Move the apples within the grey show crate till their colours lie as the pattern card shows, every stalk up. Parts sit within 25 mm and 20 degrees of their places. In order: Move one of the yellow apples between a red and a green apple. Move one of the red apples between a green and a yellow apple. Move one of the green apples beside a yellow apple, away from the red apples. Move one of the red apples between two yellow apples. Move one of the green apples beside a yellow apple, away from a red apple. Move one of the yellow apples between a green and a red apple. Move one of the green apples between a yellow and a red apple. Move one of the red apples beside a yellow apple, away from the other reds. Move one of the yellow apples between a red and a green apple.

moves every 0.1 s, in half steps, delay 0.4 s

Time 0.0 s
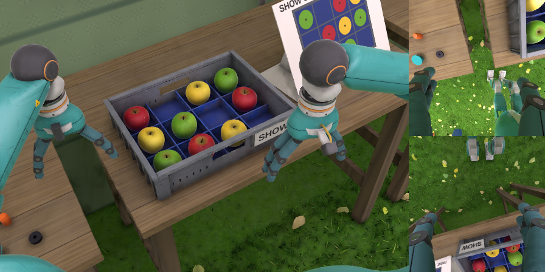C547 R540656376499600500403500477126t500425646i512574647m488574647e604633394 L428656384500600501597500522126t500575645i512426647m488426647e407631320

hold
R520500503e529492493
R550500508e567480480
R584500512e609468459
R609498515e635460434
R607500514e625468425
R584500510e592486438
R548500507e549492461
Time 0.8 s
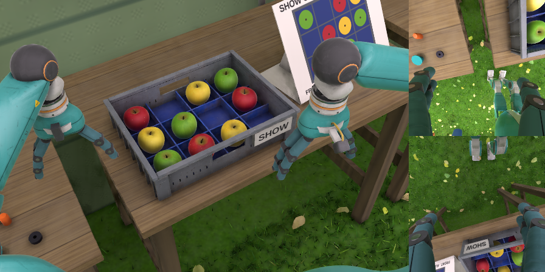C547 R550656377499600500403500477126t500425646i512574647m488574647e618629390 L428656384500600501597500522126t500575645i512426647m488426647e407631320

R519500503e516496485
hold
hold
hold
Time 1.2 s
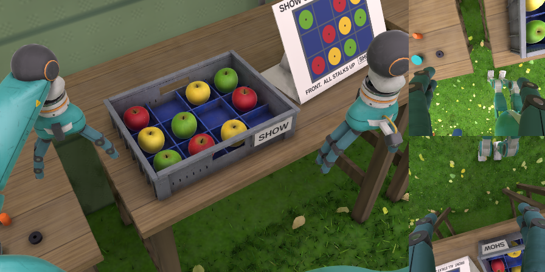C547 R568656380499600500403499477126t500425646i512574647m488574647e639625377 L428656384500600501597500522126t500575645i512426647m488426647e407631320

B503498501
B510493503
B519487505
B528481507
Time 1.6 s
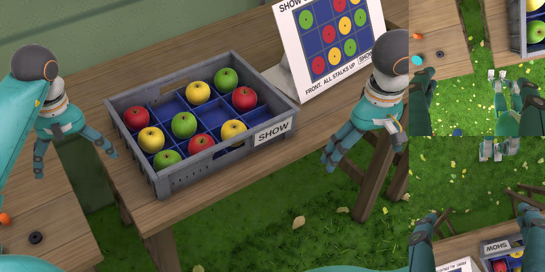C547 R569656380499600500403499477126t500425646i512574647m488574647e639625377 L428656384500600501597500522126t500575645i512426647m488426647e407631320

R503502507 B537475510
B543471512
B547468513
B550467514
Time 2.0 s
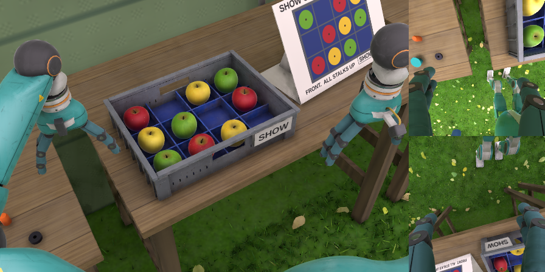C547 R570656388499600501403500476126t500425646i512574647m488574647e641624386 L430656391500600501597500524126t500575645i512426647m488426647e410631326

B551467514
B549468513
B545470512
B540473511
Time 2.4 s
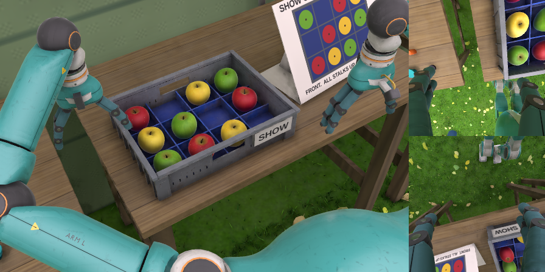C547 R575656413499600500404499472126t500425646i512574647m488574647e645625413 L434656409500600501596500527126t500575645i512426647m488426647e417631344

B533477509
B525483507
B516489505
hold
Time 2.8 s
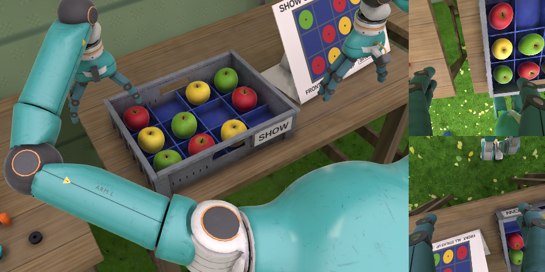C547 R579656439499600500405499468126t500425646i512574647m488574647e648625440 L438656430500600501595500531126t500575645i512426647m488426647e423631362

hold
hold
hold
hold
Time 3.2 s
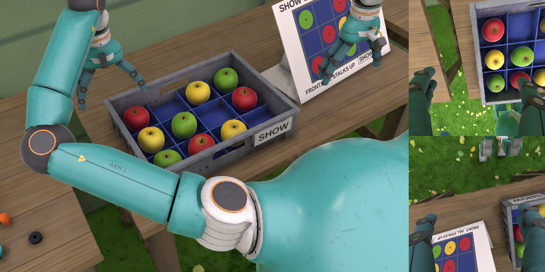C547 R579656447499600500406499467126t500425646i512574647m488574647e649625450 L439657436500600500595500533126t500575645i512426647m488426647e425631369

hold
hold
hold
L522506523499492498500t500492500i500508500m500508500e508490516
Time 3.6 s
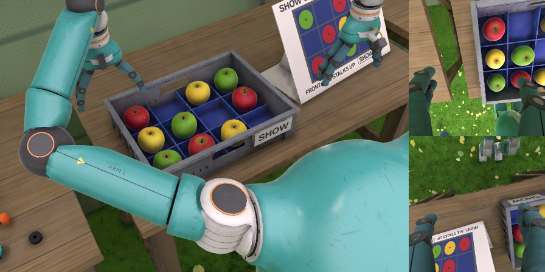C547 R579656446499600500406499467126t500425646i512574647m488574647e649625450 L439656435500600501595500533126t500575645i512426647m488426647e425631369

L546512551501484497500t500488500i500512500m500512500e518480536
L567518572501478497500t500489500i500511500m500511500e527484558
L579524585503472497500t500491500i500511500m500511500e534494575
L583530590502470495500t500493500i500511500m500511500e540500579
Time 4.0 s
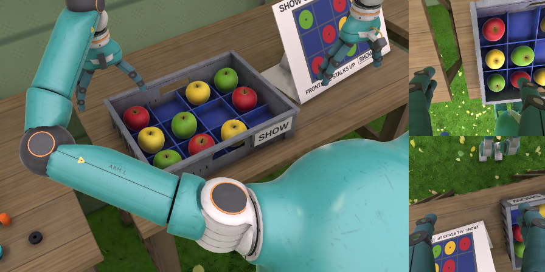C547 R579656445499600500406499467126t500425646i512574647m488574647e649625450 L442657438501600501593499536122t500570646i512431647m488431647e426631370

L583532590502470495500t500494500i500510500m500510500
L583536590505470496500t500494500i500504500m500504500
L580542587505472496500t500494500i500503500m500503500
L579550585505472496500t500498500i500505500m500505500
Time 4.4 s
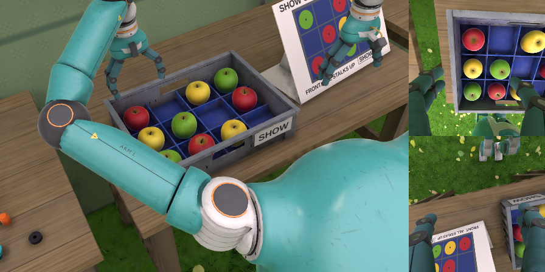C547 R579656446499600500406499467126t500425646i512574647m488574647e649625450 L457662454503600502585496552099t500559646i512444647m488444647e433628386

L575552580505472496500t500501500i500502500m500502500
L560546564503476497500t500499500i500502500m500502500
L542534546504482499500t500488500i500508500m500508500
L521518522t500497500i500499500m500499500
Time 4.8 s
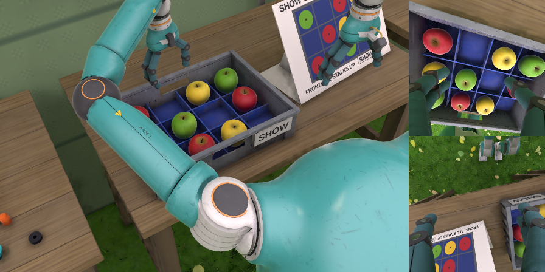C547 R579656446499600500406499467126t500425646i512574647m488574647e649624450 L475671474506600505571492570087t500553646i512450647m488450647e445632403

L507506506
hold
Lt500502499
L500506500t500497500i500504500m500504500
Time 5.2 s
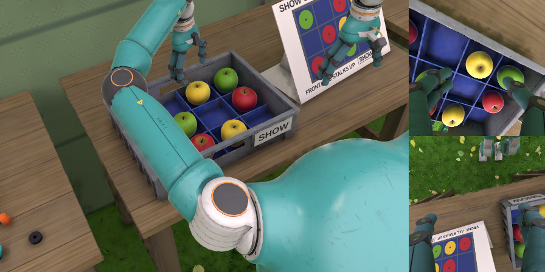C547 R579656446499600500406499467126t500425646i512574647m488574647e649625450 L485678484506600508561490578076t500547646i512455647m488455647e453635411

L504542505t500496500
L508576510500502500500t500495500
L507580508i500504500m500504500
L503564503i500504500m500504500
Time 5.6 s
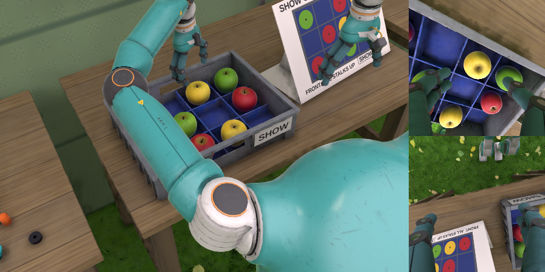C547 R579656446499600500406499467126t500425646i512574647m488574647e649625450 L485679484506599508562490578082t500550646i512451647m488451647e453635411

L502542499t500498500i500505500m500505500
L502524499t500498500i500505500m500505500
L500510500t500496500i500505500m500505500
Lt500496500i500505500m500505500
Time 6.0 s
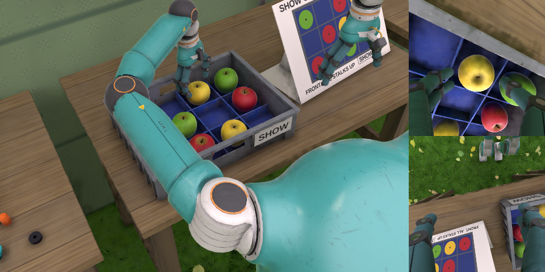C547 R579656446499600500406499467126t500425646i512574647m488574647e649625450 L486695485506599508562490578072t500546646i512457647m488457647e452643412

Lt500498500i500501500m500501500
Lt500493499i500505499m500505499
Lt500487499i500509499m500509499
Lt500486498i500510498m500510498
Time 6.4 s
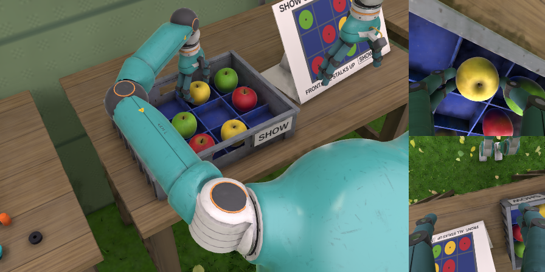C547 R579656446499600500406499467126t500425646i512574647m488574647e649625450 L486697485506599508562490578065t500543646i512461647m488461647e452645412

L500498500t500485498i500511498m500511498
L500482500
L500460500i500511499m500511499
L500430500
L503414497500498500500
L515420477500488500500
L528438452500476500500e483458472
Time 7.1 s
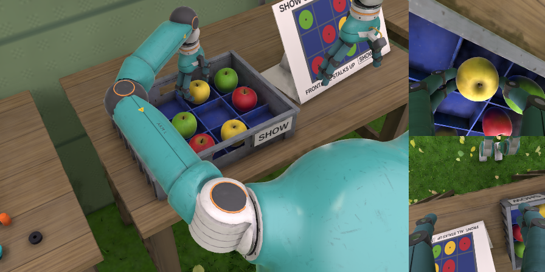C547 R579656446499600500406499467126t500425646i512574647m488574647e649625450 L486694485506599508562490578063t500542645i512462646m488462646e452643412

L540466428500464500500
L548492414500456500500
L541522425500462500500
L531540447500472500500
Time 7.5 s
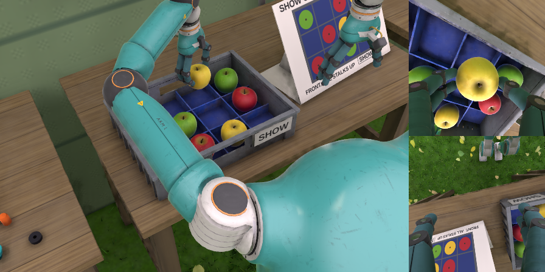C547 R579656446499600500406499467126t500425646i512574647m488574647e649625450 L489677480506599509555490583063t500542645i512462647m488462647e452634409

L515534473498484501500
L505512491
hold
hold
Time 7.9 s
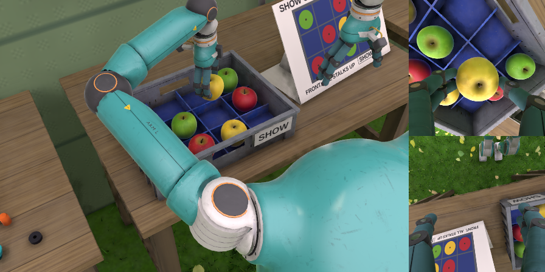C547 R579656446499600500406499467126t500425646i512574647m488574647e649624450 L498681465503599511530489595063t500542645i512462647m488462647e445632403

L500526500499500498500
L502554499
L500564500
L500554500
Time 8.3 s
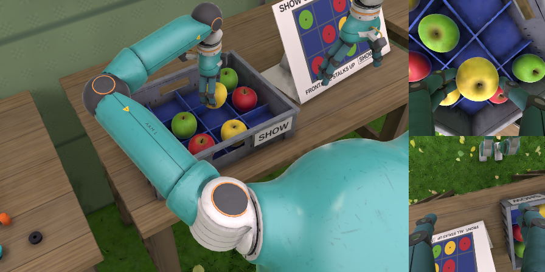C547 R579656446499600500406499467126t500425646i512574647m488574647e649624450 L498682463502599510528490595063t500542645i512462647m488462647e445633403

L500538500
L501522497
L500510500e499494498
Le503496501
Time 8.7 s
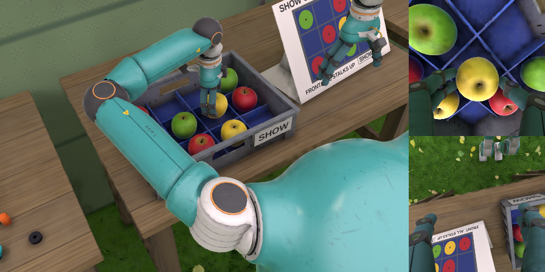C547 R579656446499600500406499467126t500425646i512574647m488574647e649624450 L498694463503599510528490596063t500542645i512462647m488462647e444639404

L500498500
hold
L500500500t500489499i500508499m500509499
Lt500496500i500503500m500503500
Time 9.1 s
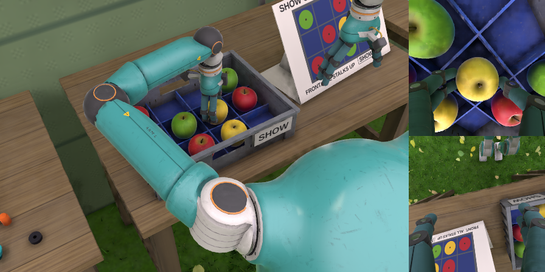C547 R579656446499600500406499467126t500425646i512574647m488574647e649625450 L498698463503599510528490596063t500542645i512462647m488462647e444639404

L500502500t500501500i500499500m500499500
Lt500502500i500498500m500498500
L500498500t500503500i500497500m500497500
L500484500t500504500i500496500m500496500
L500464500t500509500i500490500m500490500
L500438500t500506500
L496420500500496500500t500503500
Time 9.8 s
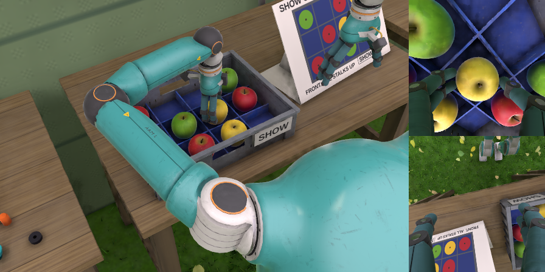C547 R579656446499600500406499467126t500425646i512574647m488574647e649625450 L498698463503599510528490596068t500545645i512459647m488459647e444639404

L470426499500476500500
L438446496500452500500
L405468494498426501500e472474457
L384482494498410501500e468480452
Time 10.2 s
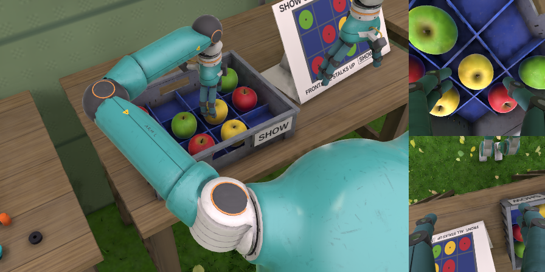C547 R579656446499600500406499467126t500425646i512574647m488574647e649625450 L497683463503599510524489596084t500552646i512450647m488450647e444634403

L377492495501404502500
L379500494501404502500
L377506495498404501500
L382514495498406501500
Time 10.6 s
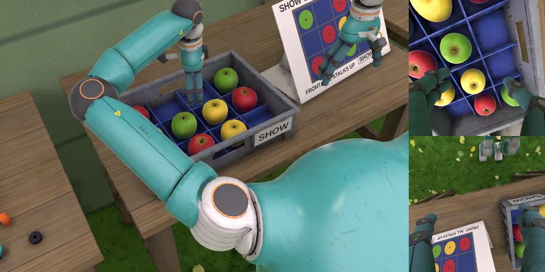C547 R579656446499600500406499467126t500425646i512574647m488574647e649625450 L479677463498599510476490597085t500552646i512450647m488450647e439629395

L403526495501422502500
L429534496501444502500
L465522499501472502500
L489508500
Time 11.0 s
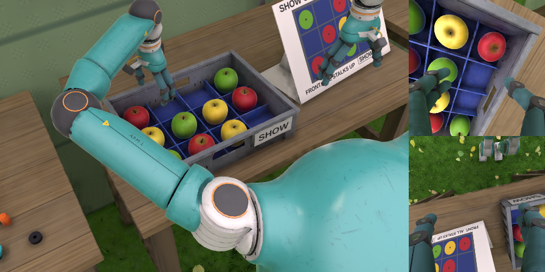C547 R579656446499600500406499467126t500425646i512574647m488574647e649625450 L452678461492600506418490556085t500552646i512450647m488450647e434630387

hold
L500500500500500500500
hold
L503504501t500493500i500504500m500504500
